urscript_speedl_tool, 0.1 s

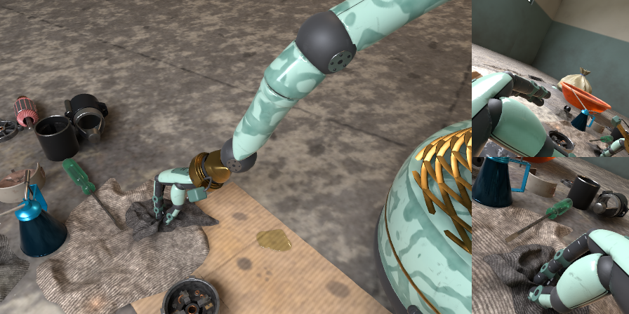R -137 545 450, -32 91 -27, -76 -7 65, 4, tips 14 26 105, 18 42 105, 4 44 106. L 154 410 180, -53 17 83, 84 25 48, 81, tips 13 10 103, 18 -89 104, 3 -89 105. Camera 563, -1 67 74, 100 1 0

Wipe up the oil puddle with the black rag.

speedl(in_tool([0.000, 0.000, 0.000, 0.00, 0.00, 0.00]), a=5) # right
rq_move(255) # right
set_thumb([-0.004, 0.014, 0.006]) # right
set_index([0.000, 0.000, 0.000]) # right
set_middle([0.000, -0.013, 0.008]) # right
speedl(in_tool([0.000, 0.000, 0.000, 0.00, 0.00, 0.00]), a=5) # left
rq_move(0) # left
set_thumb([0.000, 0.000, 0.000]) # left
set_index([0.000, 0.000, 0.000]) # left
set_middle([0.000, 0.000, 0.000]) # left
